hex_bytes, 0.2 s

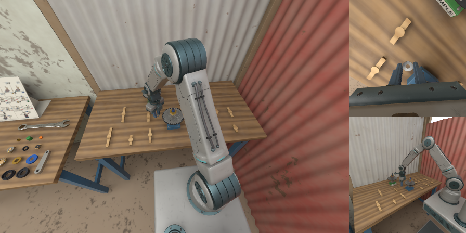R -117 648 518, -1 100 1, 61 0 79, 25. Base. Head -7 52. Camera 732, 0 79 61, 100 0 0

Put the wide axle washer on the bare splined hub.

72D86161F7EC7F373FFFF800800800800800
